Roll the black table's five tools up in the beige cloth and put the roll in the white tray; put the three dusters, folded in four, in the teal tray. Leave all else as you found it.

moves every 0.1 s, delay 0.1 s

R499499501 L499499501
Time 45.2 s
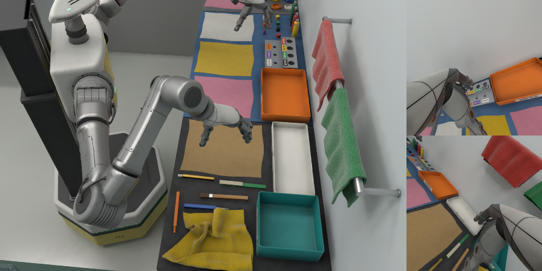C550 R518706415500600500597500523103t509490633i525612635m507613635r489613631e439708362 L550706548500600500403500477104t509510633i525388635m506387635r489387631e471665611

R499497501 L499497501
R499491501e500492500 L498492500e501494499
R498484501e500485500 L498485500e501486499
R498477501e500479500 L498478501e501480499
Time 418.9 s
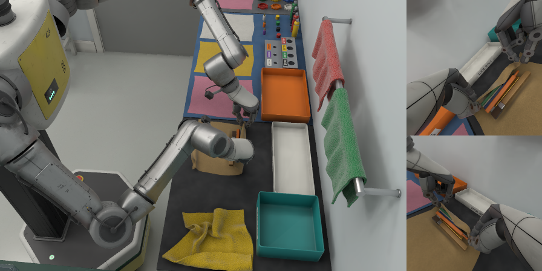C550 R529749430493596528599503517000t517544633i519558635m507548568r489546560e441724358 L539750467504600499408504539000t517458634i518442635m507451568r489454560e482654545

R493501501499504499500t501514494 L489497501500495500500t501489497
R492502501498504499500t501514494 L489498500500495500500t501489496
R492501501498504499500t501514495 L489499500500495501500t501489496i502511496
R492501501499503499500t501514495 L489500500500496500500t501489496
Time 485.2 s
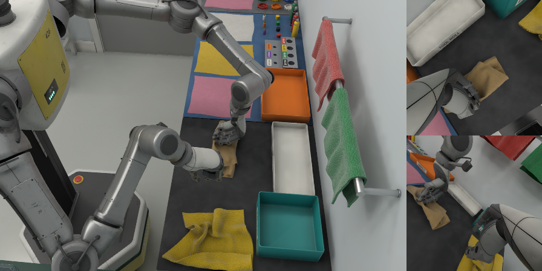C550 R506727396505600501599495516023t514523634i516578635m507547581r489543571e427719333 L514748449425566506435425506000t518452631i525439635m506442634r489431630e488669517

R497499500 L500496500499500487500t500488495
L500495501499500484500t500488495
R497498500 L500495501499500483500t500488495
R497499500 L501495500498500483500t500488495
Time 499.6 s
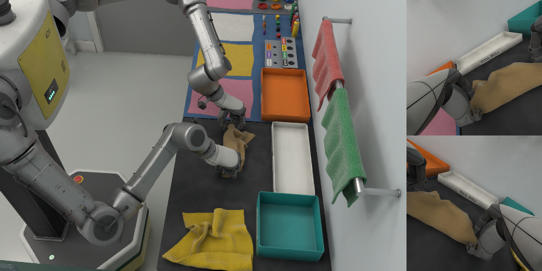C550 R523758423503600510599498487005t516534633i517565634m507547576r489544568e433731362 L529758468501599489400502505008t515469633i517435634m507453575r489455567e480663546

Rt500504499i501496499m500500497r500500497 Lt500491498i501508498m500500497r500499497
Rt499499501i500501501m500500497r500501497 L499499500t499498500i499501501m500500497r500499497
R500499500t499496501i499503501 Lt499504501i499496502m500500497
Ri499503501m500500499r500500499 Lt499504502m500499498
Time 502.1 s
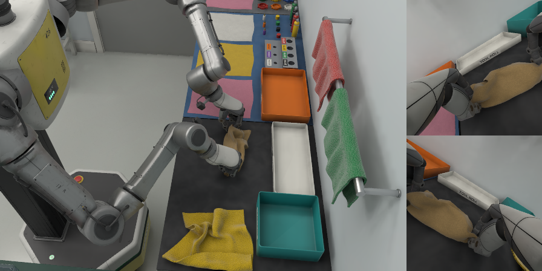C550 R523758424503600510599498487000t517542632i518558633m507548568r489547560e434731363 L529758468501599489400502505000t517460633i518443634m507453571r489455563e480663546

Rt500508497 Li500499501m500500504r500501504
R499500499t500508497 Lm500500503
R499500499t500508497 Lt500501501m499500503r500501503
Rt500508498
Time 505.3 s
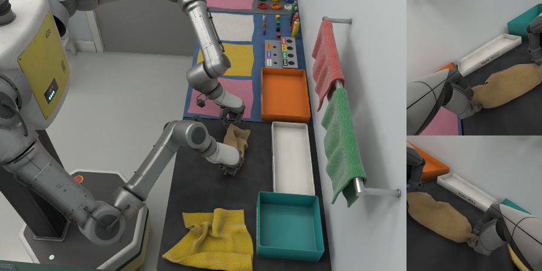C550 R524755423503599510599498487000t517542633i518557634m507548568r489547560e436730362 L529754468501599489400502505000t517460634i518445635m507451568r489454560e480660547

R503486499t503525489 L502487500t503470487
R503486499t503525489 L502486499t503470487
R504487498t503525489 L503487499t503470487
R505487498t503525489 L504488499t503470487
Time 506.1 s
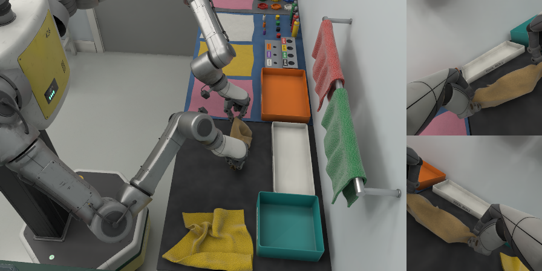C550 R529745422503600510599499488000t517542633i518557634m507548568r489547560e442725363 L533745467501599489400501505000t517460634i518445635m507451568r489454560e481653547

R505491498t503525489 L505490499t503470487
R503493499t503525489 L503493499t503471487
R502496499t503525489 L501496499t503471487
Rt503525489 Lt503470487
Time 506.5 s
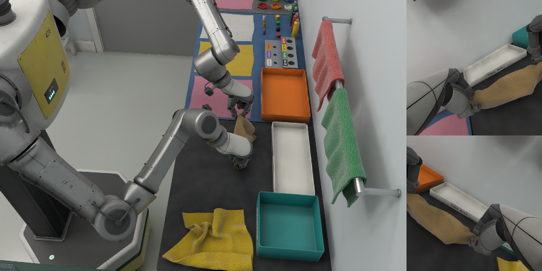C550 R531742422503600510599499488000t517542633i518557634m507548568r489547560e444724363 L535742467501599489400502505000t517460634i518445635m507451568r489454560e481652547

Rt503525489 L499498500t503470487
Rt503525489 Lt503470487
Rt503525489 Lt503471487
Rt503525489 Lt503471487
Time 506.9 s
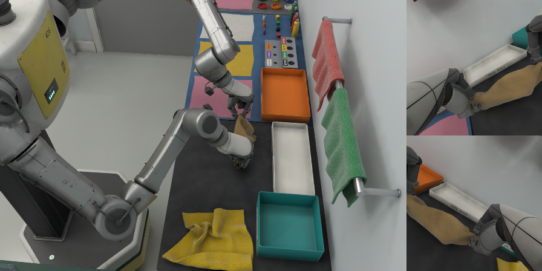C550 R531742422503600510599499487000t517542633i518557634m507548568r489547560e444724363 L535741467501599489400502505000t517460635i518445635m507451568r489454560e481652547

Rt503525489 Lt503470487
R499498499t503525489 Lt503470487
Rt503525489 Lt503470487
Rt503525489 Lt503471487
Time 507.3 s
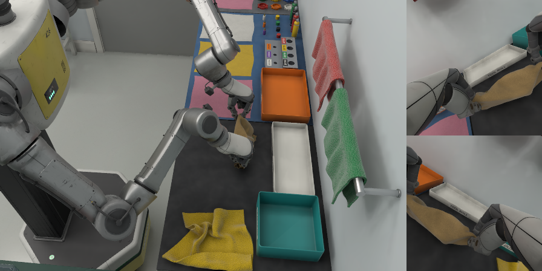C550 R531742421503600510599499487000t517542633i518557634m507548568r489547560e444724363 L535741467501599489400502505000t517460635i518445635m507451568r489454560e481652547

R499498500t503525489 Lt503471487
Rt503525489 Lt503470487
Rt503525489 Lt503470487
Rt503525489 Lt503470487
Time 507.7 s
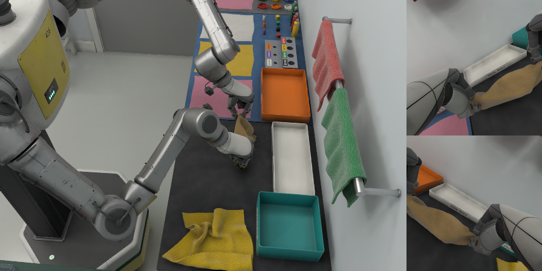C550 R531741422503600510599499487000t517542633i518557634m507548568r489547560e444724363 L535741467501599489400502505000t517460634i518445635m507451568r489454560e481652547

Rt503525489 Lt503471487
Rt503525489 Lt503471487
Rt503525489 Lt503470487
Rt503525489 Lt503470487
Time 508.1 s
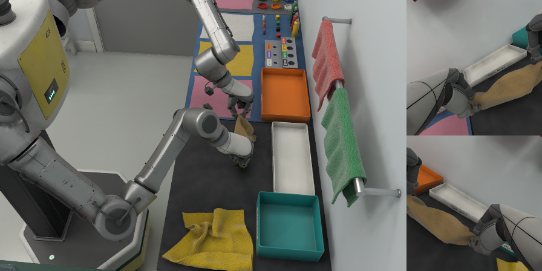C550 R531741422503600510599499487000t517542633i518557634m507548568r489547560e444724363 L535741467501599489400502505000t517460634i518445635m507451568r489454560e481652547

Rt503525489 Lt503470487
Rt503525489 Lt503471487
Rt503525489 Lt503471487
Rt503525489 Lt503470487
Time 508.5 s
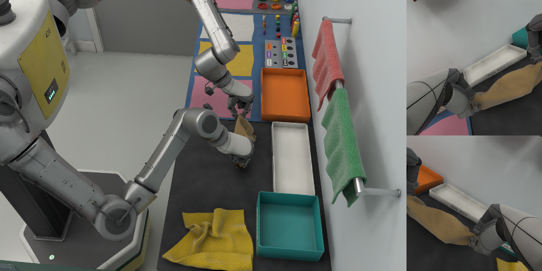C550 R531741422503600510599499487000t517542633i518557634m507548568r489547560e444724363 L535741467501599489400502505000t517460635i518445635m507451568r489454560e481652547

Rt503525489 Lt503470487
Rt503525489 Lt503470487
R499500499t503525489 L498500500t503471487
R498502499t503525489 L496501500t503471487
R498504500t503525489 L494502500t503470487
R497506500t503525489 L493502500t503470487
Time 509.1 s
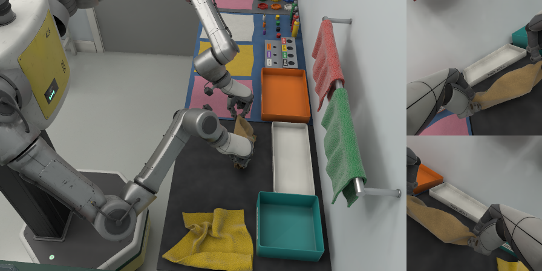C550 R531743421503600510599498487000t517542633i518557634m507548568r489547560e443724363 L534742467501599489400502505000t517460634i518445635m507451568r489454560e481652547

R497507500t503525489 L493503501t503470487
R497508500t503525489 L492504501t503471487
R497508500t503525489 L492504501t503471487
R497508500t503525489 L492505500t503470487
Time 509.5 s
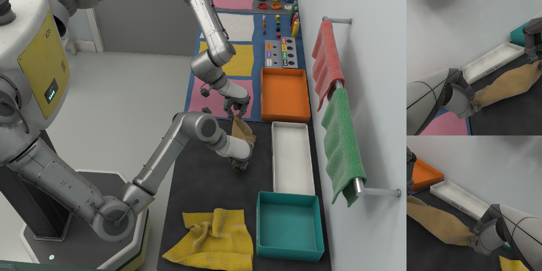C550 R530746422503600510599499487000t517542633i518557634m507548568r489547560e442725363 L531744467501599489400502505000t517460634i518445635m507451568r489454560e480653548

R497507500t503525489e498501497 L492506500t503470487
R496508499t503525489 L491508500t503470487
R496508499t503525489 L491508501t503471487
R496508499t503525489 L491508501t503471487
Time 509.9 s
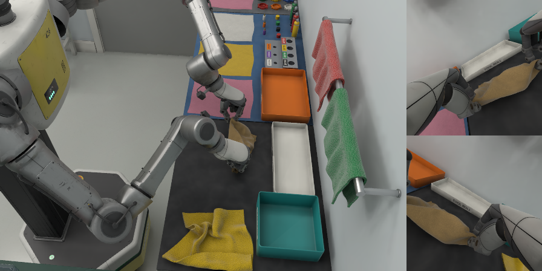C550 R529750421503600510599498487000t517542633i518557634m507548568r489547560e440727362 L528748468501599489400502505000t517460634i518445635m507451568r489454560e480656549

R496508500t503525489 L492508500t503470487
R496508500t503525489 L492508500t503470487
R497507500t503525489 L492508500t503470487
R497507500t503525489 L493508500t503471487
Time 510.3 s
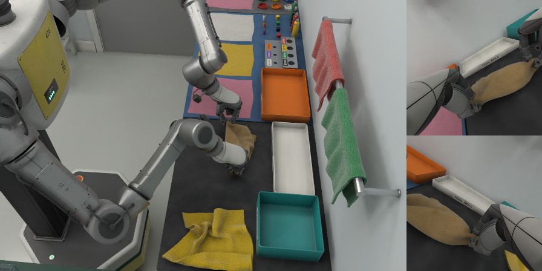C550 R528753422503600510599499487000t517542633i518557634m507548568r489547560e438728362 L525751468501599489400502505000t517460635i518445635m507451568r489454560e480658549

R497507500t503525489 L494509499t503471487
R497507500t503525489 L495508499t503470487
R497506500t503525489 L495507500t503470487
R498504500t503525489 L496505500t503470487
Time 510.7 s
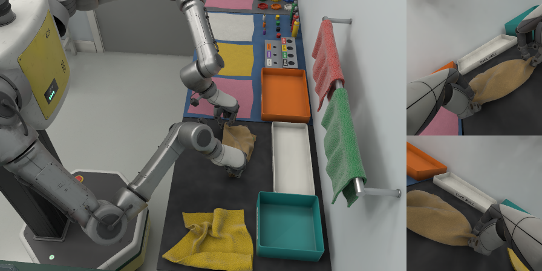C550 R527757422503600509599499487000t517542633i518557634m507548568r489547560e436729362 L523755468501599489400502505000t517460635i518445635m507451568r489454560e479661549

R498502500t503525489 L497503500t503471487
Rt503525489 Lt503471487
Rt503525489 Lt503470487
Rt503525489 Lt503470487
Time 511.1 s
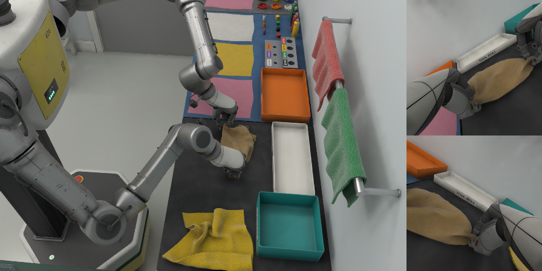C550 R527758422503600510599498487000t517542633i518557634m507548568r489547560e436730362 L523756468501599489400502505000t517460634i518445635m507451568r489454560e479662549

Rt503525489 Lt503470487
Rt503525489 Lt503471487
Rt503525489 Lt503471487
Rt503525489 Lt503470487
Rt503525489 L499499499t503470487
Rt503525489 Lt503470487
Rt503525489 Lt503471487
Rt503525489 Lt503471487
Rt503525489 Lt503470487
Rt502524490i504477489 Lt503471488i505527487
Rt501516494i503485494m500500502r500499503 Lt502480492i503517492m500501503r500501503
Rt500502499i500500499m500499505r500499505 Lt500494497i500500498m500501506r500503507
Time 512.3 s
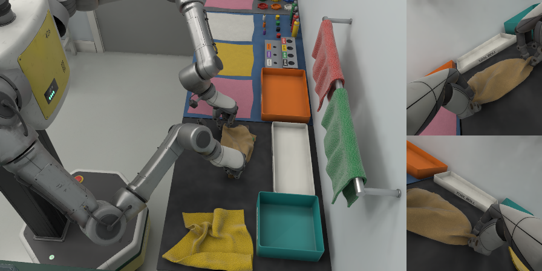C550 R527758422503600510599498487000t517542633i519557634m507548568r489547561e436730362 L523756468501599489400502505000t517460635i518446635m507451568r489454561e479662548

Rt499493501i498509501m499499510r500496508 Lt500503499i499489500m500501510r500502507
Rt498491501i497511501m499501508r500497508 Lt499505500i498489500m500499508r500501506
Rt498491501i497510501m499500506r500499506 Lt499507501i499489501m500500503r500500505
Rt499496500i499504500m500499503r500500503 Lt499504501i499496501m500500502
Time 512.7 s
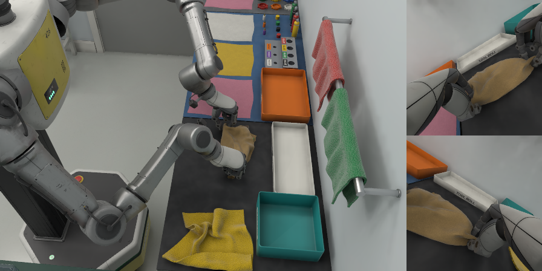C550 R527758422503600510599499487007t516534634i516567635m507548578r489543570e436730362 L523756468501599489400502505005t516464634i517435635m507452578r489456569e479662548

Rm500500502 Lt500501500
Rm500500501 Li500501500
Rt500502500 Lm499501502
Rt501506499i501495499m500499499r500500499 L499498500
R499498499t501511498i502491498m500500496r500500497
R499497499t501511497i502490497m500500498 L499497500t499503500i499497500
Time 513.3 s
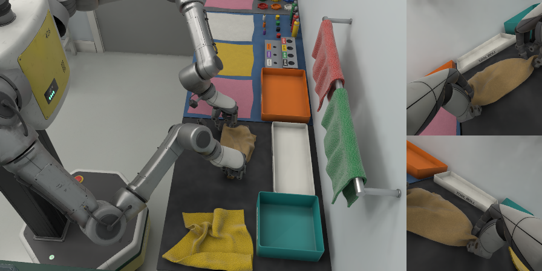C550 R527758422503600510599499487006t516535634i517567635m507547580r489543571e436730362 L523756468501599489400502505005t516465634i517434635m506453580r489456571e479662548

R499496498t499502499i500498499r500500499 L499495500t499506500i499494500
R499494498t498489501i499510501m500500502r500500502 L499493500t499507500i499493500
R498492497t497484502i498515502m500500502r500500503 L499491501501501500500i500494500
R497489496499499500500t498492502i498507502m500500502 L499489502t500501500i500499500
